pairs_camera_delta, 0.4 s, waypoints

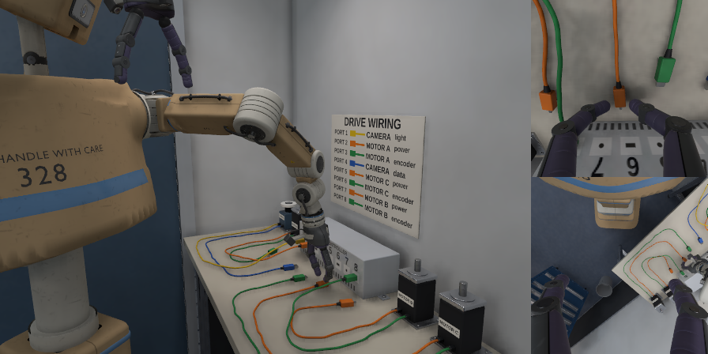R -172 -159 596, 7 99 16, 46 -17 87, 126, tips 0 -74 146, 0 74 147. L 151 260 1002, 18 95 25, -39 -16 91, 24, tips 0 20 146, 0 -20 146. Base. Camera 1329, -2 -98 -18

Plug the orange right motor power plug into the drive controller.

R: position x=-1 y=+0 z=+0 rotation rx=+0.3 ry=+0.0 rz=-0.1 | L: position x=+0 y=+22 z=+4 rotation rx=-0.1 ry=-0.8 rz=-0.3 grip=-24 thumb thumb_x=+0 thumb_y=-9 thumb_z=+0 index index_x=+0 index_y=+6 index_z=+0 | base forward=+0 left=+0 turn_left=+0.0
